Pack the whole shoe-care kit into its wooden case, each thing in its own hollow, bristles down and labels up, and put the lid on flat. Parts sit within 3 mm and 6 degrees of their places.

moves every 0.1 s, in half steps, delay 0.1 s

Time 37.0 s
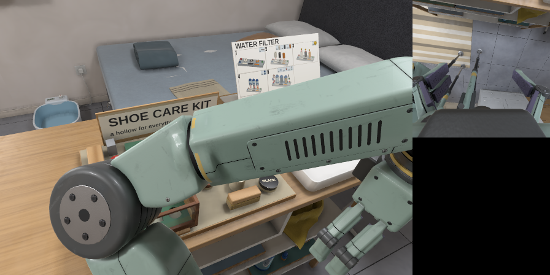C540 R556584298500600500586500552120e476565296

hold
B502498501
B508492503
B515484505
B522476508
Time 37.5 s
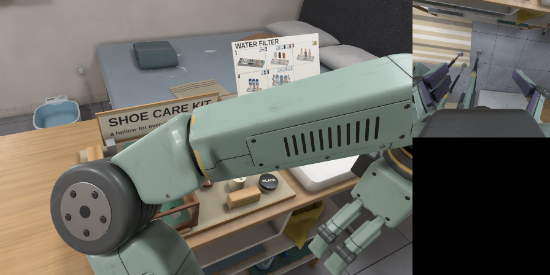C540 R556584301500600500585500552120e476565300

B529469510
B533464512
B536462513
B536462513
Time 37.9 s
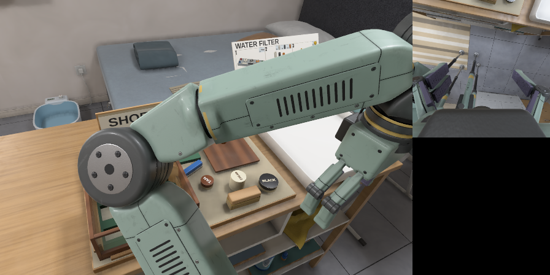C540 R558584318500600500584500555120e478565312

B535463512
B533465511
B528470510
B522476509
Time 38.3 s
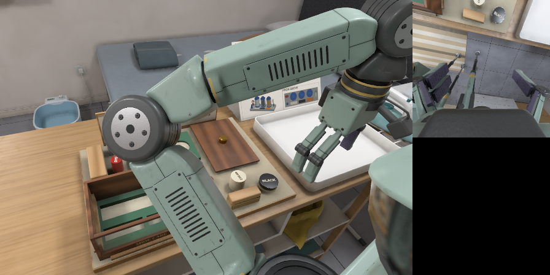C540 R559584341500600500581500558120e479565333

B516483506
B509491503
hold
hold
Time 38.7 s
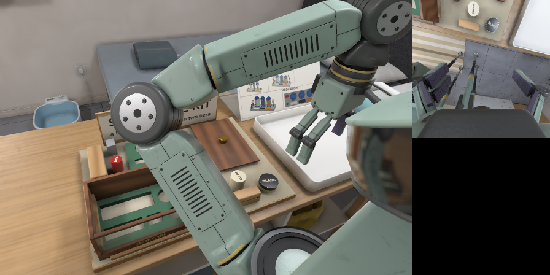C540 R559584347500600500581500559120e479565339

hold
hold
hold
hold
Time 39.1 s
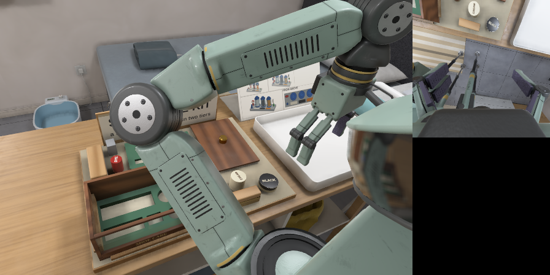C540 R559584347500600500581500559120e479565338

R488498510500500500460
R476500524500498500460
R462524540500498500460
R450554552500498500460e460550497
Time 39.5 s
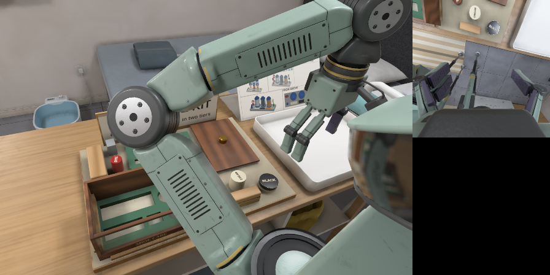C540 R556584350500600500580500560114e478566339

R443572556500498500460e447546474
R445576553500498500460e449526452
R448580550500498500467e453524453
R448584552502496501500e459534466
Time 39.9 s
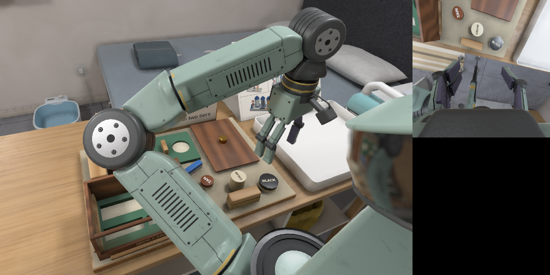C540 R543602363500600499579500561074e466576332

R452586549e465526464
R456588544500498500500e471528471
R464584533500498500500e474536482
R474576524
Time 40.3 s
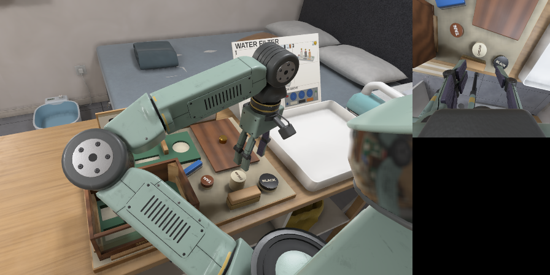C540 R534618371500600499578500562060e461581327

R485562515
R493540506
R499522502
hold
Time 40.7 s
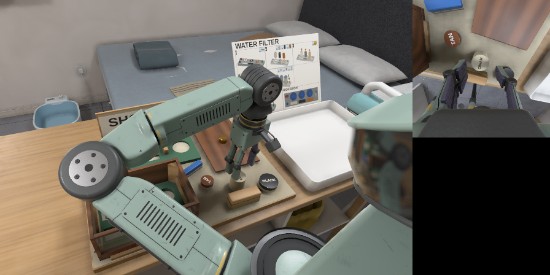C540 R531630374500600500578500562060e457589326

R500502500
hold
hold
R498522499
R495542497502498499500
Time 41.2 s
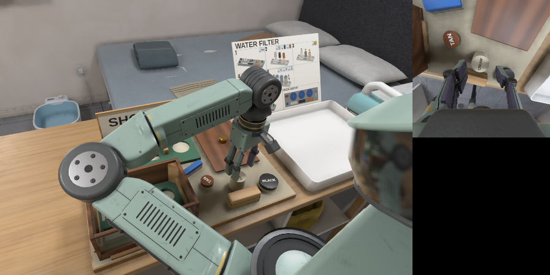C540 R531630374500600500578500562060e457589326

R496548499
R498542501
R500526500
hold
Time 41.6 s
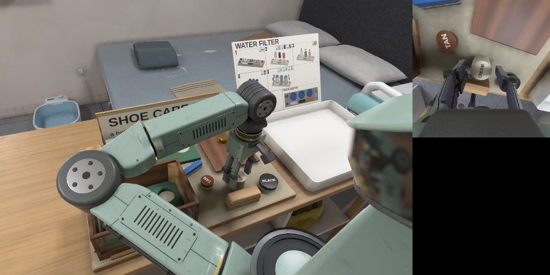C540 R531640374500600500578500563060e455594325

hold
hold
R500500500500500500475
hold
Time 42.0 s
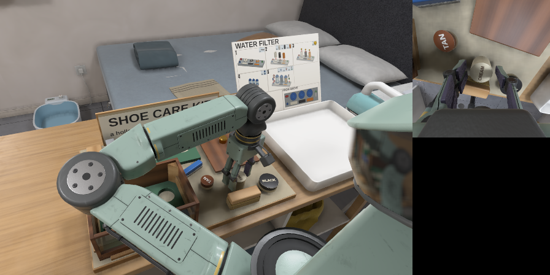C540 R531640374500600501578499563060e455594325

hold
hold
hold
hold
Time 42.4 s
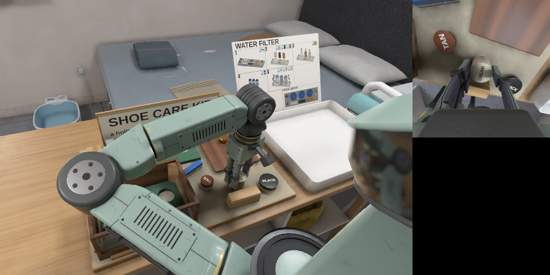C540 R531640374500600501578499563043e455594325

hold
hold
R498486499
R493464498500498500500
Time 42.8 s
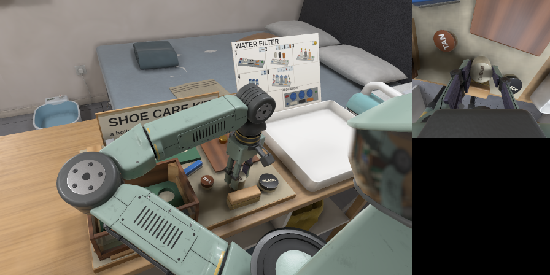C540 R530639373500600500578499563042e455594325

R477438494500494500500e499464473
R454422486500486500500e495438439
R434418479500480500500e489440418
R418426476500476500500e486464415
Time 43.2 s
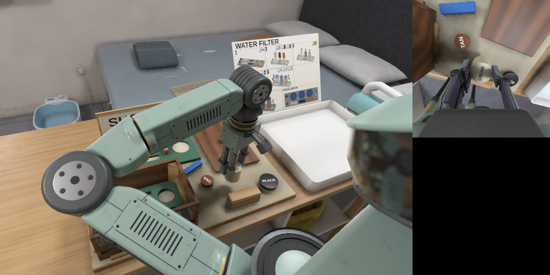C540 R522624371500600501572499570042e454584314

R409436474500474500500
R405440473498470501500
R404448471498470501500e493488423
R400456470499470502500e503470408
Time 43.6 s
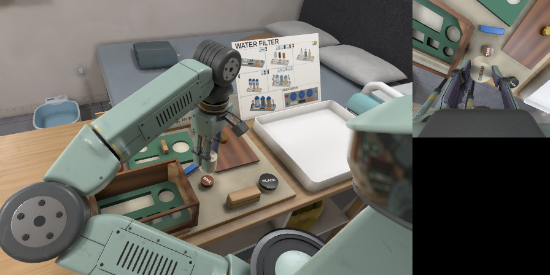C540 R502612365501600501556499583042e451581297

R402474472501472502500e506476411
R414496477501474502500
R432530482500478500500
R455564488498486501500e491530461
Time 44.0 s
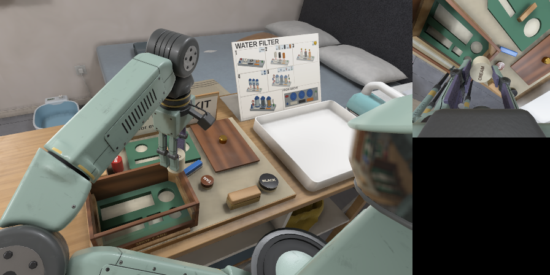C540 R486609360500600501541499591042e452579283

R475586493499492502500e499512461
R491590498e500508471
R498576501
R500554500
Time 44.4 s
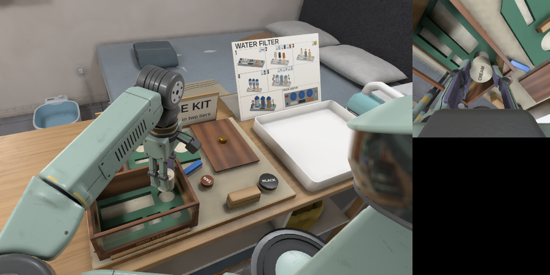C540 R481628359500600500536500593042e450585276

R500532500
R500514500
R500506500
hold
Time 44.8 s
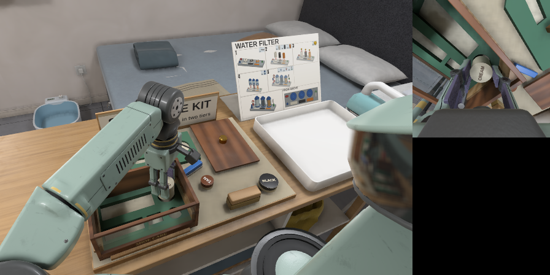C540 R481633359500600501536500593042e450587275

hold
hold
R500502500501500498500
R501506502
R501510502
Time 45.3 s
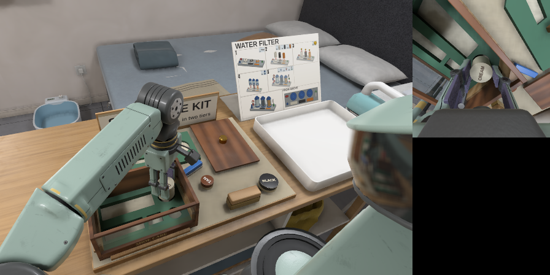C540 R481634359501600501536499593042e450587275

R500512500
R500510500
R500510500
R500510500
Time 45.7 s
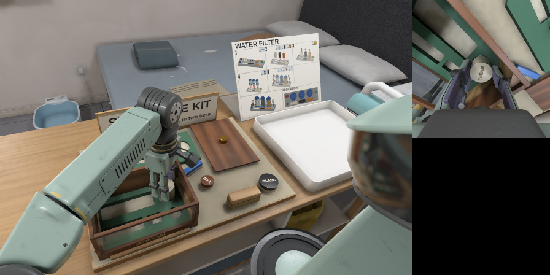C540 R481636359501600501536499593042e449589275

R500512500
R500512500
R500510500
hold
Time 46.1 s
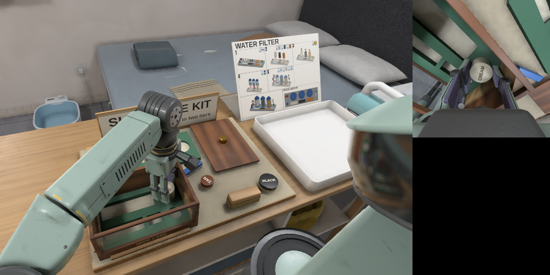C540 R481638359501600501536499593042e449590275

hold
R500500500
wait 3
R500500500500500500510
R500500500500500500506
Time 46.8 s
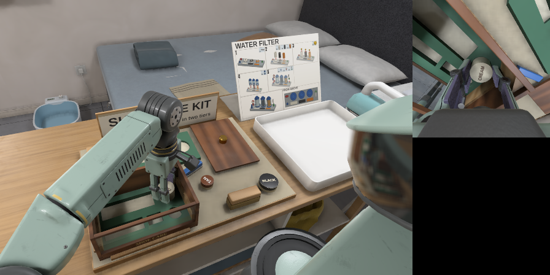C540 R481638359501600501536499593042e449590275

hold
hold
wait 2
R500492500
R502472499
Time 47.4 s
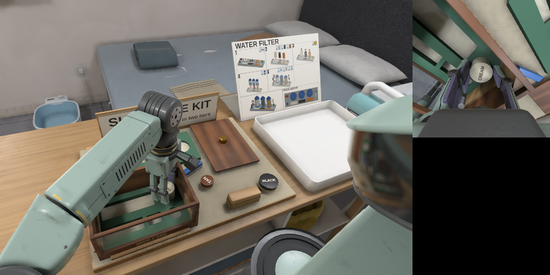C540 R481638359501600501536499593048e449590275

R502446499
R500422500
R495414504500498500500
R483428513501492498500
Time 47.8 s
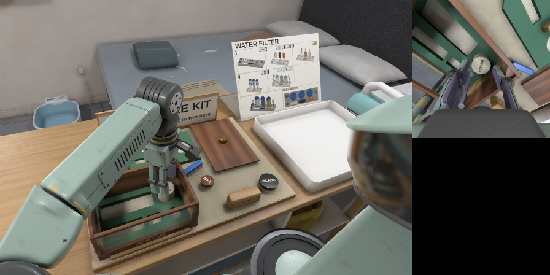C540 R481628359500600501536498593048e450585275

R468450526501484498500
R449474541504474499500
R437494556504468501500
R426504563506464500500
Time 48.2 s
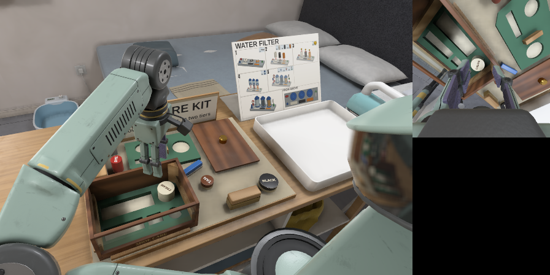C540 R473616366501600504523496597048e452580280

R424510563506462500500
R424512563506462500500
R424514563507464502500
R424514563507462502500e501498541
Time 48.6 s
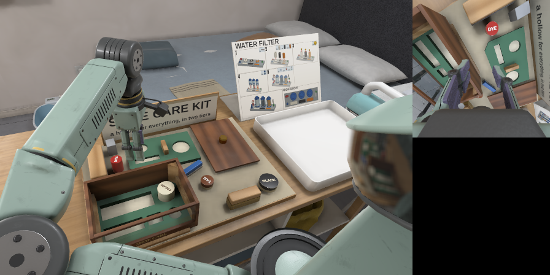C540 R458618379501600507496493600048e451580289

R424518563507462502500e502500543
R424522563507462502500
R426530563507464504500
R434538554505468505500
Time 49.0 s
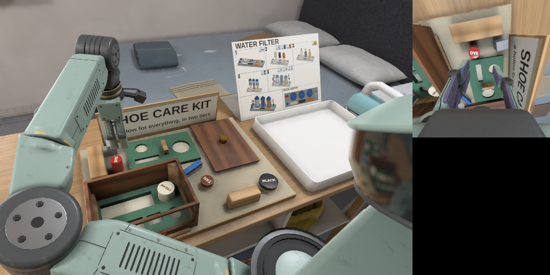C540 R442622392498599511470489595048e452582299

R448542542505474503500
R468540528505484503500
R485530513503494503500
R495518504501498502500
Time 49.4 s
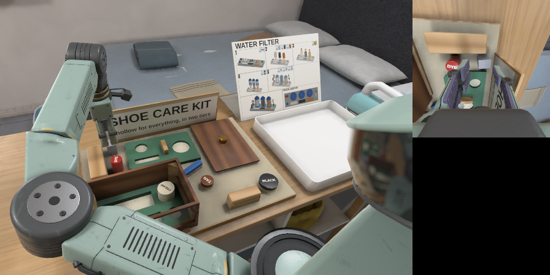C540 R433629400495599513456486589048e451585304

R498508501
hold
R500502500
hold
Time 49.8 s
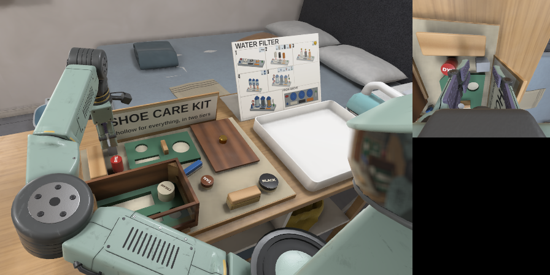C540 R433631400494599513455486588048e451586304

hold
R500500500500500500495
hold
hold
hold
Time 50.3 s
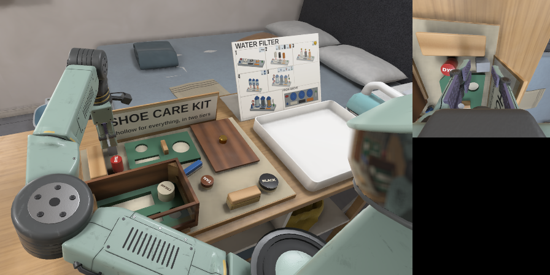C540 R433631400494599513455486588043e451586304

R501502502
R503510510
R506522515
R505532511
R501534504
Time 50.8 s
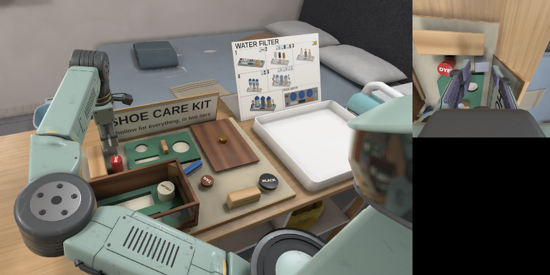C540 R433634402494599513455486588043e451588306

R500530500
R502524499498500501500
R501514498493500496500
R503504495486500494500
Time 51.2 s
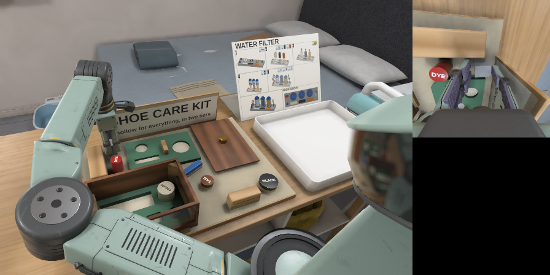C540 R433640402494599512455486588043e450590305

R503500495483500492500
R503498495486500494500
R503500495493500496500
R501500498
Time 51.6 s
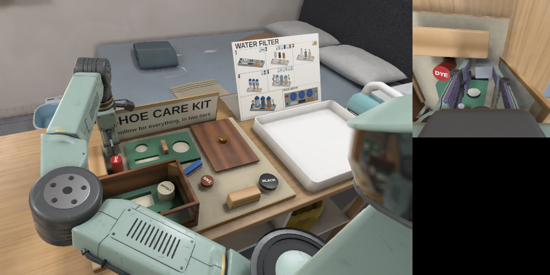C540 R434640401500600501455498589043e452590312

R500500500498500499500
hold
R500500500500500500500
hold
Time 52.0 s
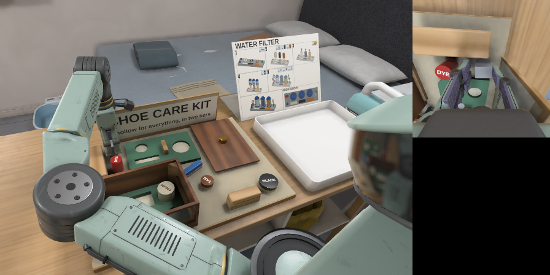C540 R434640401500600500455500589043e452590313

hold
R500500500500500500482
hold
hold
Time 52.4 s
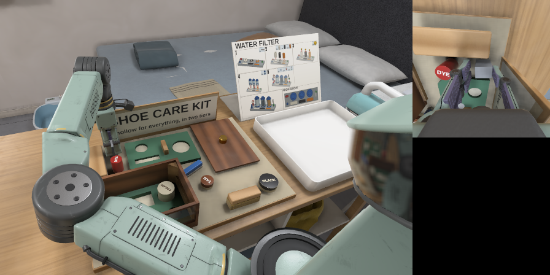C540 R434640401500600501455499589040e452590312

hold
hold
hold
hold
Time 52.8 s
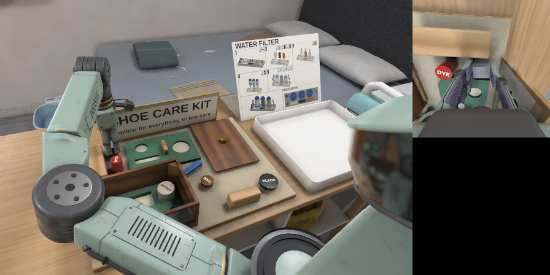C540 R434640401500600501455499589033e452590312

hold
R500494500
R500472500
R503446497500498500500
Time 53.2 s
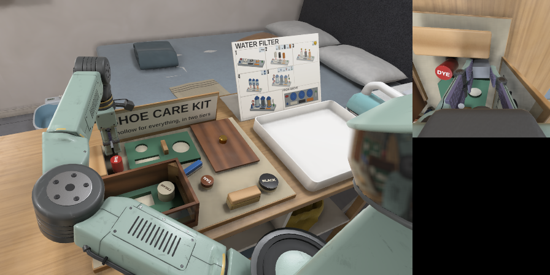C540 R434639401500600501455500589033e452589312

R509422487500492500500
R518410474500482500500
R526418461499472498500
R534436453499466496500
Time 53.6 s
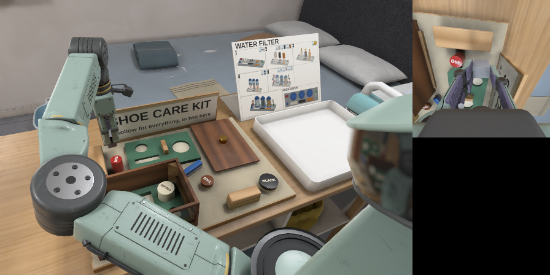C540 R436625398500600501449499586033e454582311

R535456448499462496500
R537468446499462496500
R537480448499462496500
R537486448499462496500
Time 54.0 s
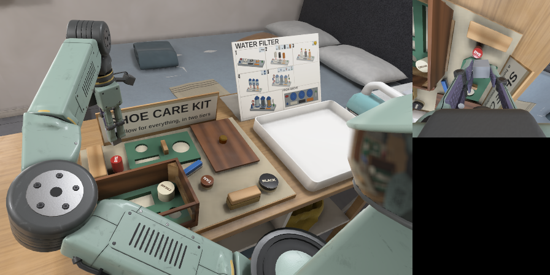C540 R443615387501600501429500570033e455575300

R537490448499462496500e497500445
R535492448501462496500e495506447
R533494449501462496500e501498444
R535494448501462496500e504494443
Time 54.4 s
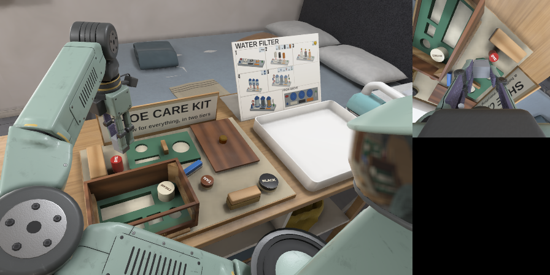C540 R452612375503600502410502544033e455573285

R537494448501464496500e498512449
R535498448501464496500e500514448
R535500448499462498500e507502446
R537500448499462498500e515490442
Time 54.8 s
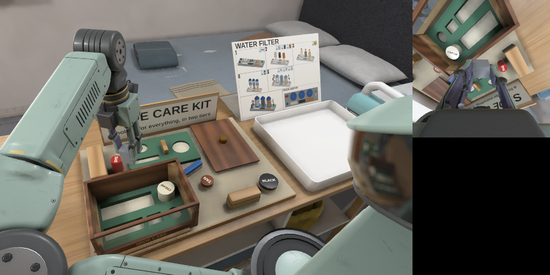C540 R459611364504600505402503519033e456574273

R537504448501462498500e511502443
R535510448501462496500e503522445
R535518448501462496500e507522446
R535526448501464498500
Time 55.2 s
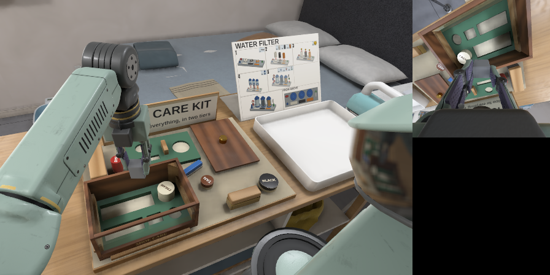C540 R466612354504600507400504494033e457575264

R535540448502462499500
R532554453501466498500
R525570464501474498500
R516570477501482498500
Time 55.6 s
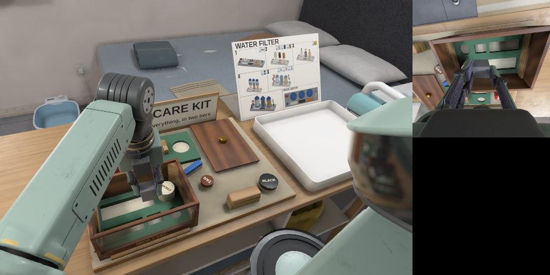C540 R474620344503600509405505468033e461577251

R509556487
R503536495
R502518499500500500500
R500506500
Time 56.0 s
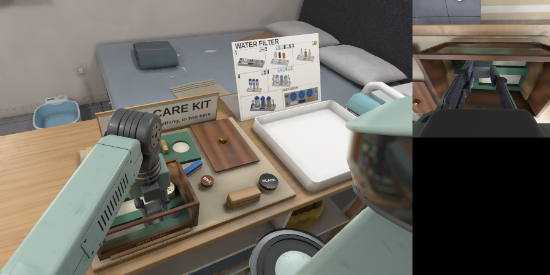C540 R476633341503599510408507461033e462581246

hold
hold
R500502500
R500506500
R498510501
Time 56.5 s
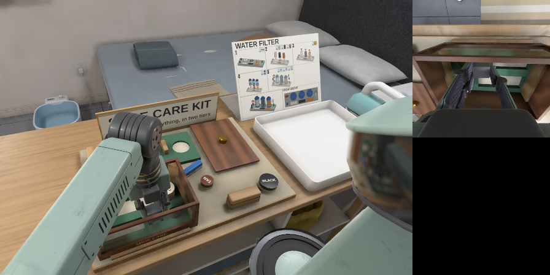C540 R476633341503599510408507460033e462582246

R498508499
R499506496
R499506498496498501500
R501508502492498502500e489498520
